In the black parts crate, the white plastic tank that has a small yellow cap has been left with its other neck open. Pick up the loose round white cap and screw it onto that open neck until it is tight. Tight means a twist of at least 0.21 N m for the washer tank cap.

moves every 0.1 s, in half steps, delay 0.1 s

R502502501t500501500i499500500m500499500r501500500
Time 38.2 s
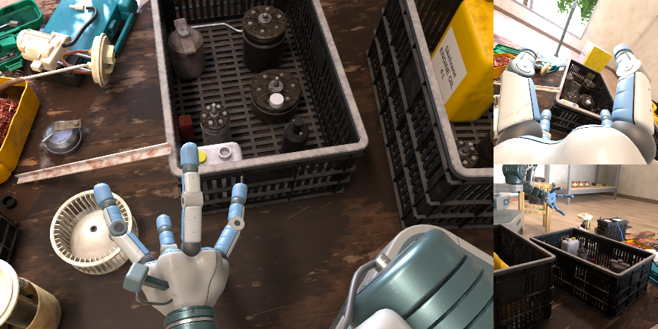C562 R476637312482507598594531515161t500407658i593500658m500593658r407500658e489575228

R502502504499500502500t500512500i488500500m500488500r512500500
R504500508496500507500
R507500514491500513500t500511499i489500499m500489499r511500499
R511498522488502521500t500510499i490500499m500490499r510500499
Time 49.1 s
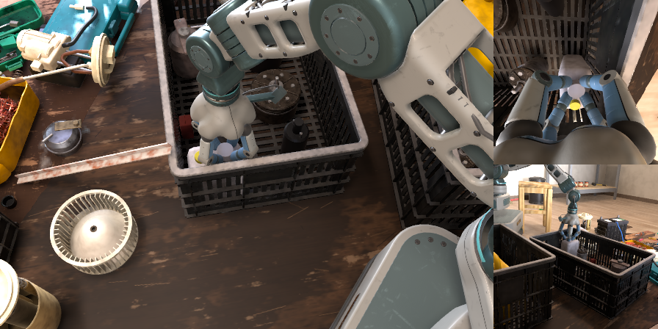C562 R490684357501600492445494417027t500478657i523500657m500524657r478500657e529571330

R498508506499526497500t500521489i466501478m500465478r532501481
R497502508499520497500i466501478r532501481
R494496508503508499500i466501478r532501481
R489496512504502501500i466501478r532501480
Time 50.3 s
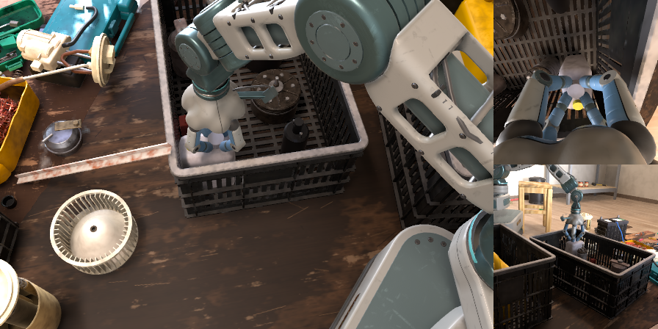C562 R486685363500600500431500428026t500478657i522500657m500523657r478500657e526572329

R498514499500556500500i466501478r532501480
R498514499500574500500i466501478r532501480e490500493
R498514499500590500500i466501478r532501480e491496492
R498514499500598500500i466501478r532501480e488494492
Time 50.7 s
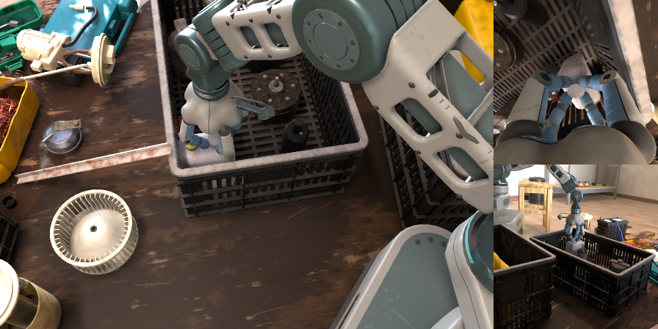C562 R486685363500600500406500466026t500478657i522500657m500523657r478500657e525572329

R498514499500598500500i466501478r532501480e486494493
R498514499500600500500i466501478r532501480e488496492
R497514498500600500500i466501478r532501480e483496493
R496514499500600500500i467501478r532501480
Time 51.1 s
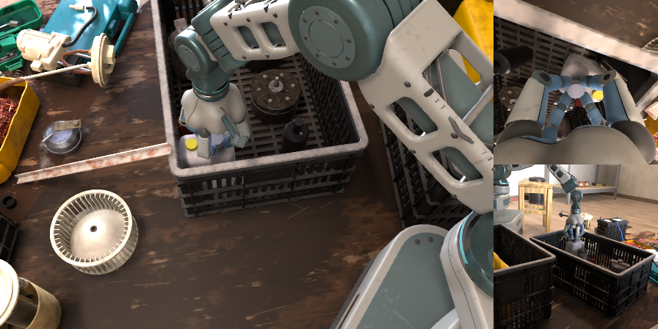C562 R486685363500600501408500538026t500478657i522500657m500523657r478500657e524571329

R496514499499600502500i467501479r533501480
R497514498499600502500i467501479r533501480
R497514498498600499500i467501479r533501480
R497516498498598499500i467501479r533501480
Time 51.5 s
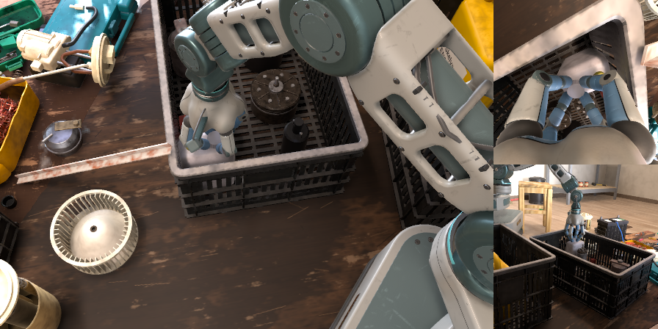C562 R485685363500600501458499591026t500478657i522500656m500523657r478500657e522569329

R497516498499598502500i467501479r533501479
R497516498499600502500i467501479r533501479
R497516498500600500500
R495516497500600500500e484500492
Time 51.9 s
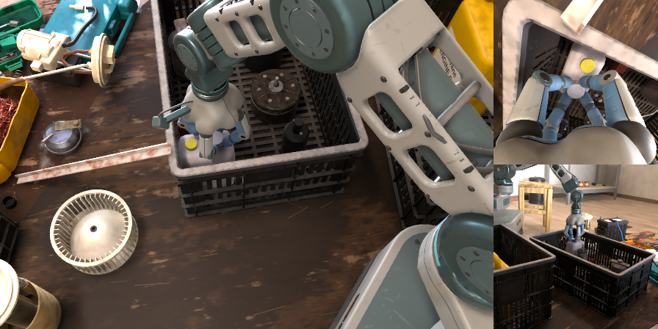C562 R485685363500600500530500595026t500478657i522500656m500523657r478500657e520568330

R495518497499600502500e487502494
R495518497499598502500e485502494
R492518497499598502500t500522487m500466479e483500493
R492518497499596502500
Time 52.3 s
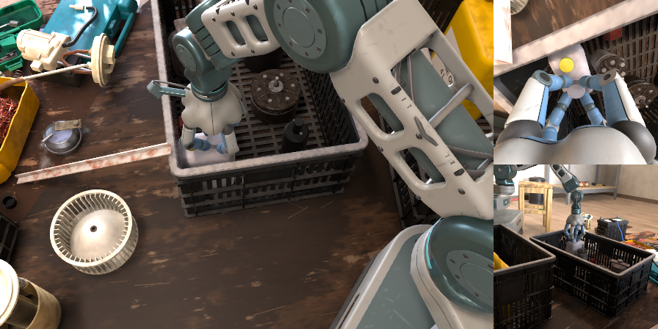C562 R485685363500600501587499550026t500478657i522500656m500523657r478500657e519568329

R492518497499592502500
R492518497499584502500
R491518496499576502500
R491518496500564500500
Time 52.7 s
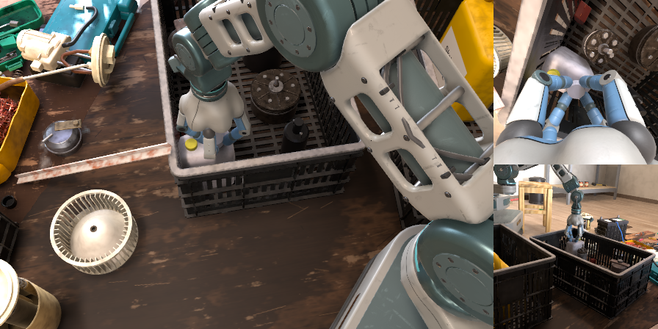C562 R485685364500600500599500486026t500479656i522500656m500523657r478500657e517568329

R493518496499554502500
R493518496499544502500
R493516496499534502500
R493516496499524502500
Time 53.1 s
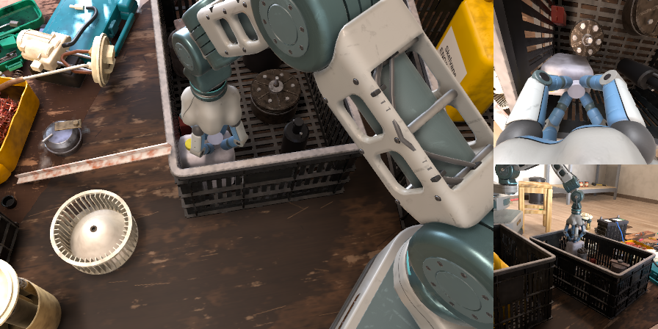C562 R485686364501600500587499450026t500479656i522500657m500523657r478500656e516567329

R493516496499516502500
hold
hold
R497508498
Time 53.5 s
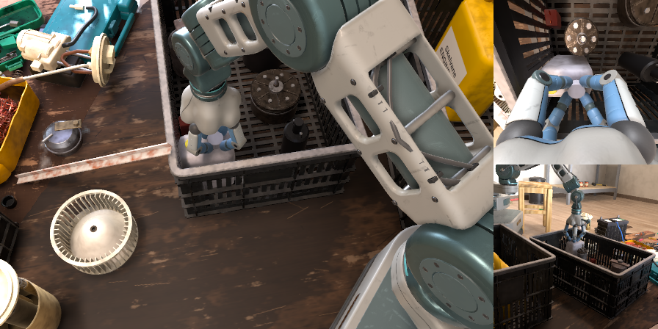C562 R485686364501600500582499443026t500479656i523500657m500523657r478500656e516567329

R500502500t500516492i474500486m500473486r525500486
R499502502t500506498i491500496m500491496r509500496
Rt500499500i501500500m500501500r499500500
Rt500497500i503500500m500503500r497500500
Rt500496500i504500500m500504500r496500500
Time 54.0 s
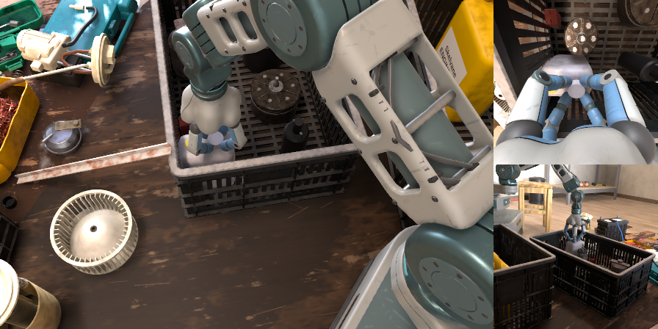C562 R485685364501600500582499443028t500478657i524500657m500525657r477500657e516567329

hold
R500504500
Rt500499500
Rt500498500i501500500r498500500
R502498501t500497500i502500500m500501500
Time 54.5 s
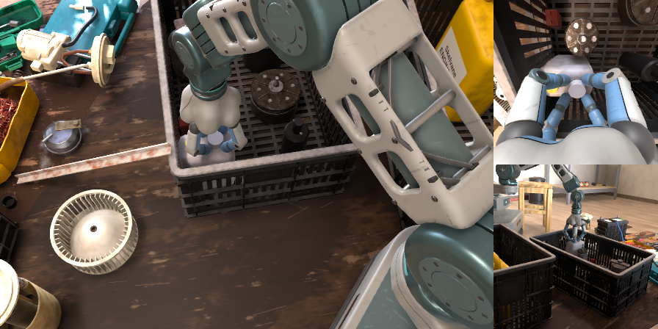C562 R485685364500600500582500443036t500474657i528500657m500529657r473500657e516567329

R500488500t500498501r498500501
R500470500t500498501
R499452502
R499436502502500501500
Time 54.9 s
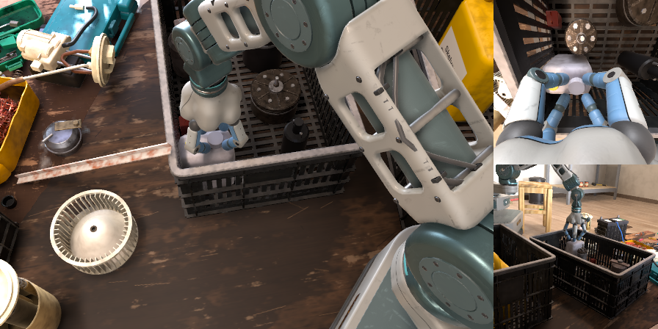C562 R485683363500600500582500442039t500471657i529500657m500529657r471500657e517564328

R500430500504500501500t500498500i502500500m500502500r498500500
R501426498513500506500e525436456
R501428498520500509500t500497500i503500500m500503500r497500500e531430446
R503434499528500512500
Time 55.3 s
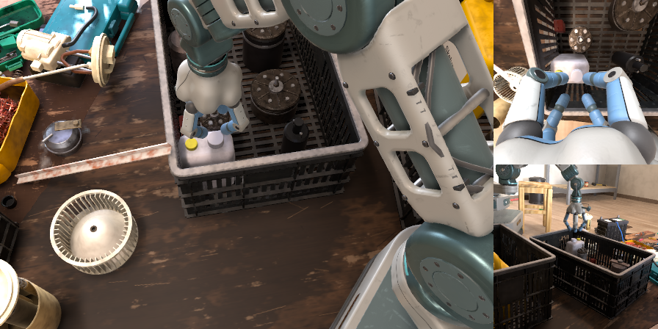C562 R485666363498600505582505443043t500469658i531500657m500531657r470500658e522553322

R499442497532500514500t500497500i503500500m500503500r497500500
R503450499532500514500
R503458499532500514500m500502500r498500500
R501468498530500513500
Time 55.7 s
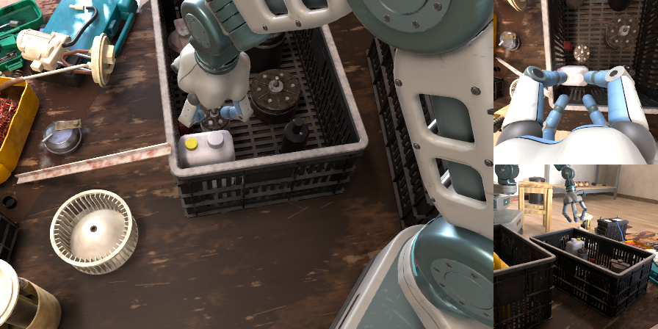C562 R485652364487595527580526446049t500466658i534500657m500533658r467500658e529540310

R501478498527500511500
R499490497
R500498500503500502500
hold
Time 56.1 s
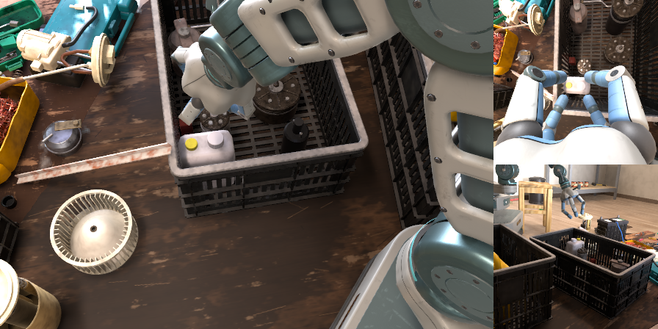C562 R485646364480588544577542452050t500466658i534500657m500534658r466500658e532536303

hold
hold
R500504500
R500506500
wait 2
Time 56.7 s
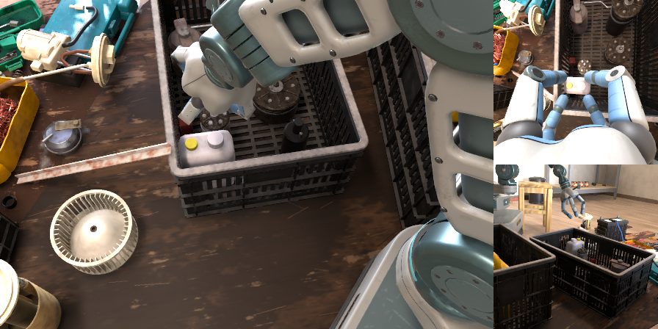C562 R485646364480588544577542452050t500466658i534500657m500534658r466500658e532536303

hold
hold
hold
hold
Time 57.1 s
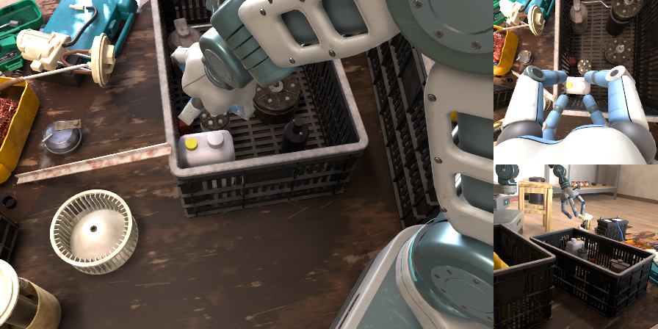C562 R485646364480588544577542452050t500466658i534500657m500534658r466500658e532536304

hold
hold
hold
hold
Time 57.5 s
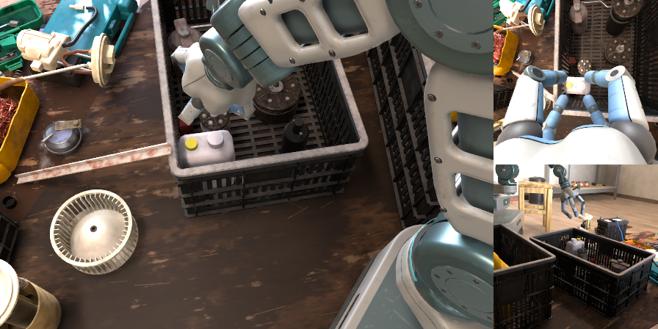C562 R485646364480588544577542452050t500466658i534500657m500534658r466500658e532536304

done
